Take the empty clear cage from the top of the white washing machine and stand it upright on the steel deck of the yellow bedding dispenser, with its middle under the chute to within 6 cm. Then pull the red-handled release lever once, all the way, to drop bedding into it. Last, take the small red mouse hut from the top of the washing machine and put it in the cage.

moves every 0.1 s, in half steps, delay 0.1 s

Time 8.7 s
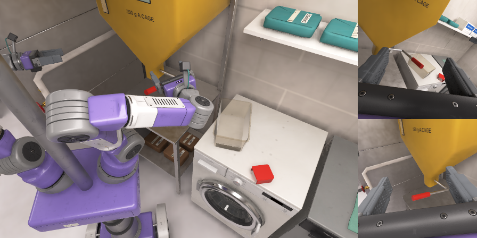C548 R484602405461507592591491539094e440574327 L377611446592507537538472412094e329572358

hold
R507508502496502499500
R517520508489506499500
R533536516484510500500
R547552522475514498500
R559564526468516498500
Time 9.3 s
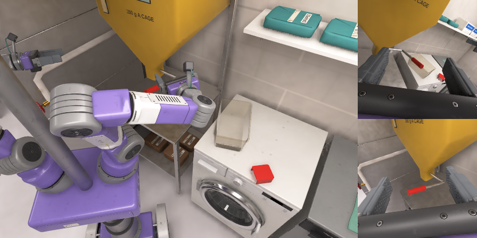C548 R489608407466516593593494535094e442573329 L377611446592507537538472412094e329572358

R564570528467518499500
R567576527467520499500
R571580526467520499500
R575582525467520499500
R579584524469520500460
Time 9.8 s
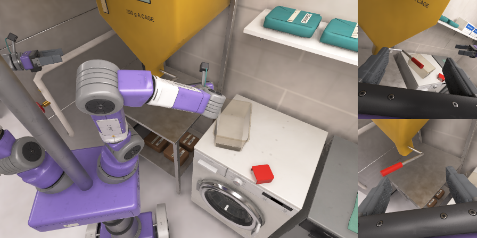C548 R507628414482545588598502520094e452569342 L377611446592507537538472412094e329572358

R578586522471520500460
R578586520471520500460
R579584518473518501500
R579584518478516502500
R579584518480516501467
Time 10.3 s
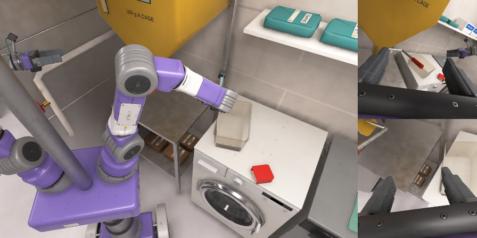C548 R528651420495566575600506502072e470570358 L377611446592507537538472412094e329572358

R581582516482516501500
R580582514485516500500
R578582512488514501500
R580580512488514503500
R580580512490512503500
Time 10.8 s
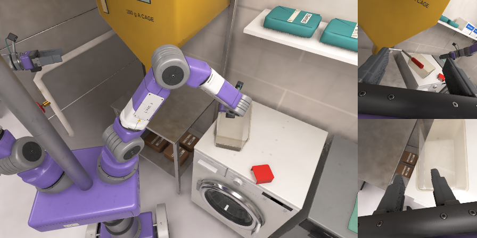C548 R550674424502577564599507488047e489580377 L377611446592507537538472412094e329572358

R580580512492512502500
R579580510494512502500
R579580508497512503500
R579580508499510502500
R572572507501508502500
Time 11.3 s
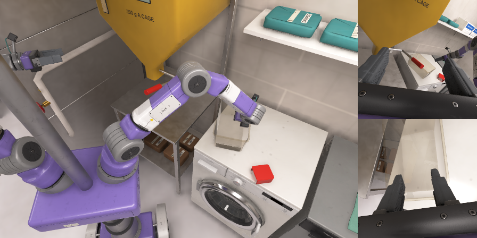C548 R571696427506581559597510477047e506601390 L377611446592507537538472412094e329572358

R564562506501508502500
R549546504
R534532503502504499500
R519516503502504499500
R508506500
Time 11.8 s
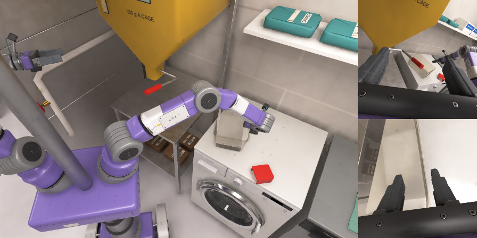C548 R584710428507581558596512473047e516622392 L377611446592507537538472412094e329572358

hold
hold
R501502502
R499516504
R498532509
R500546515
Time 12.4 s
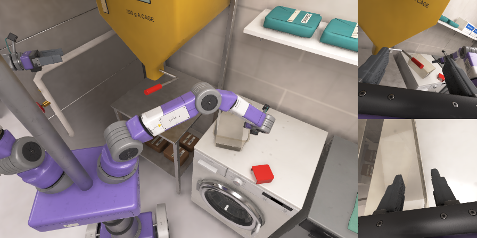C548 R585711428508581559595511472047e517624392 L377611446592507537538472412094e329572358

R503554518
R503556520
R503552520502502499481
R502540516
R501528510
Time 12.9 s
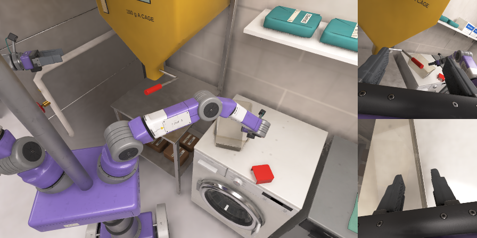C548 R585725433508580559595512472047e519636393 L377611446592507537538472412094e329572358

R500514506
hold
hold
R500500500500500500472
hold
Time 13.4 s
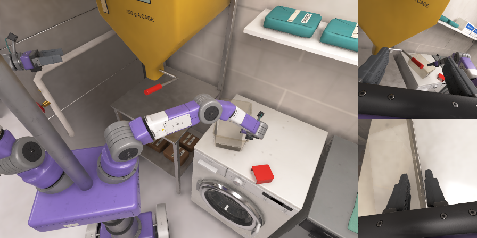C548 R585729434508580559595511472028e520639393 L377611446592507537538472412094e329572358

hold
hold
R500500500
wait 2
R500488500
R500474500
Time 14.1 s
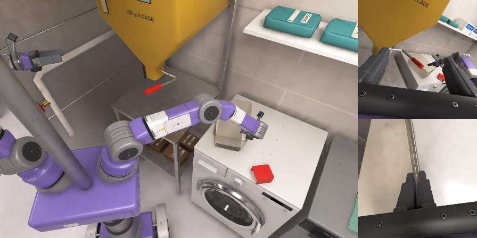C548 R586729434508580559595511472007e519639393 L377611446592507537538472412094e329572358

R501458502501498502500
R499454498
R499460498
R500474500
R500486500
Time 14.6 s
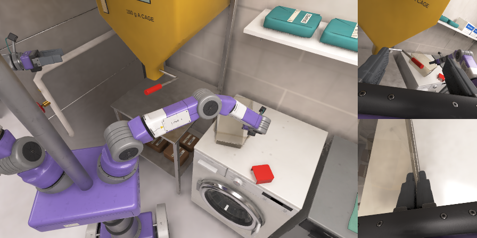C548 R586720434508581558595511472007e518632394 L377611446592507537538472412094e329572358

hold
R498496501
R498496501503500503500
hold
hold
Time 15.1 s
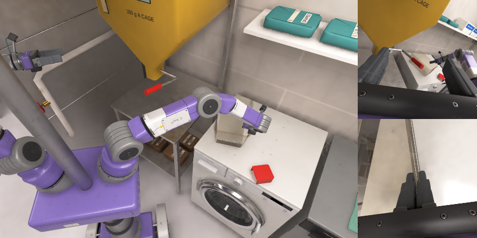C548 R586719434507581558595512472007e518631394 L377611446592507537538472412094e329572358

R487500512502498501500
R468500527502494501500
R447500543502488501500
R433502553502484501500
R422504562502482501500
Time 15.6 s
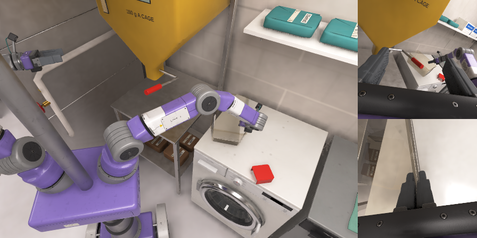C548 R580719439504581559597512477007e516628396 L377611446592507537538472412094e329572358

R419504567502482501500
R416506566502482501500
R416506566503482503500
R416506566503480503500
R416504566502480501500
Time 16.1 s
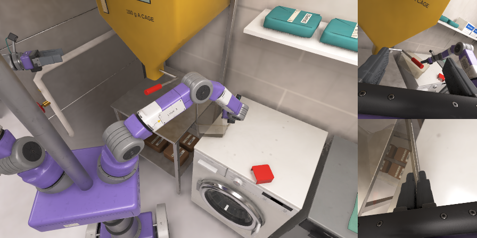C548 R558721457495581559599511493007e510622405 L377611446592507537538472412094e329572358

R417506568502482501500
R417506568501482504500
R416508566501482504500
R418508565502482501500
R418508564502482501500
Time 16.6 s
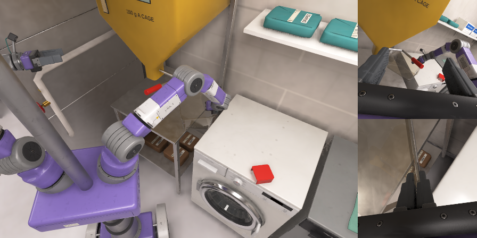C548 R535724475484581557599511511007e502621414 L377611446592507537538472412094e329572358

R418508564501482504500
R416508566501482504500
R416510566502482501500
R416510566502482501500
R418510564501482502500
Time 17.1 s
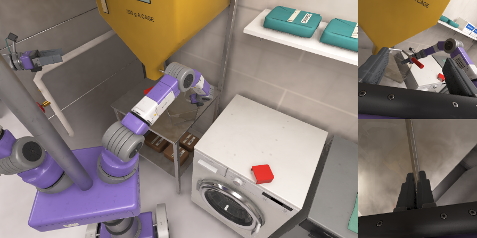C548 R513727493475581554595511528007e494624423 L377611446592507537538472412094e329572358

R420510563501482504500
R423512560503482503500
R436520548502486501500
R454528535501490502500
R476532519
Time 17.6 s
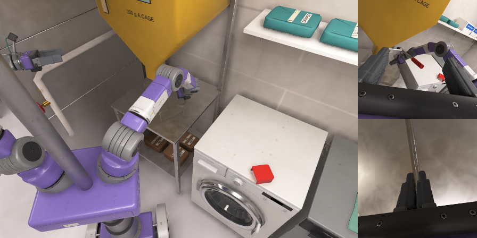C548 R492731510467580549590511543007e484633433 L377611446592507537538472412094e329572358

R489526507
R500514500
hold
R499502498
hold
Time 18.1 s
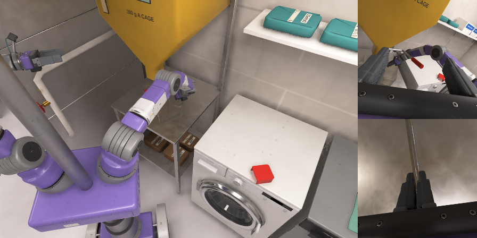C548 R489737512466580549589511545007e482640434 L377611446592507537538472412094e329572358

R498504501498500501540
hold
hold
R499504498
hold
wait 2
